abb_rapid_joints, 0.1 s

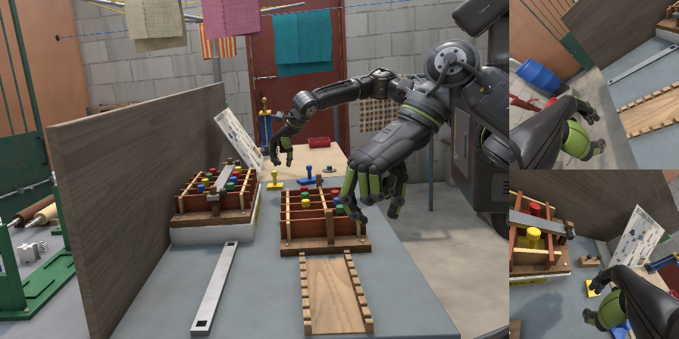R joints 113 44 -115 89 71 -73 79, 593 -295 117, -1 0 -100, 85 -52 -1, 34, tips 15 22 124, 23 72 125, 6 72 125, -10 40 66, -22 39 60. L joints 129 104 -86 129 83 -102 41, 298 447 213, 0 -1 -100, -93 -36 1, 33, tips 15 -23 125, 23 -71 126, 7 -71 125, -10 -40 66, -22 -39 59. Torso joints 281. Base. Camera 304 1047 436, 27 -93 -24, -96 -26 -9
T_ROB_R: MoveAbsJ [113.3,44.4,-114.7,89.3,70.5,-73.4,79.5], vmax, fine, tool0;
T_ROB_R: g_MoveTo 34.3;
T_ROB_R: Set_thumb [15.1,22.4,124.2];
T_ROB_R: Set_index [23.4,71.7,125.1];
T_ROB_R: Set_middle [6.4,71.8,125.4];
T_ROB_R: Set_ring [-10.0,40.5,66.2];
T_ROB_R: Set_little [-21.6,38.8,59.6];
T_ROB_L: MoveAbsJ [129.0,103.9,-85.7,129.2,83.4,-101.9,40.9], vmax, fine, tool0;
T_ROB_L: g_MoveTo 33.4;
T_ROB_L: Set_thumb [15.1,-22.5,124.7];
T_ROB_L: Set_index [23.3,-70.9,125.7];
T_ROB_L: Set_middle [6.7,-71.0,125.3];
T_ROB_L: Set_ring [-9.8,-40.1,65.8];
T_ROB_L: Set_little [-21.7,-39.0,59.3];
Set_torso [280.8];
Set_base [0.0,0.0,0.0];

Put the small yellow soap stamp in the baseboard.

T_ROB_R: MoveAbsJ [110.3,44.9,-113.5,78.0,71.3,-69.6,71.1], vmax, fine, tool0;
T_ROB_R: Set_thumb [15.0,22.5,124.2];
T_ROB_R: Set_middle [6.4,71.9,125.4];
T_ROB_R: Set_ring [-10.1,40.6,65.5];
T_ROB_R: Set_little [-21.4,38.8,59.7];
T_ROB_L: MoveAbsJ [129.0,103.8,-85.7,129.2,83.4,-102.0,40.9], vmax, fine, tool0;
T_ROB_L: g_MoveTo 33.9;
T_ROB_L: Set_thumb [15.1,-22.2,124.8];
T_ROB_L: Set_index [23.7,-71.4,125.8];
T_ROB_L: Set_middle [6.7,-71.1,125.3];
T_ROB_L: Set_ring [-9.9,-40.1,66.1];
T_ROB_L: Set_little [-21.1,-39.7,58.5];
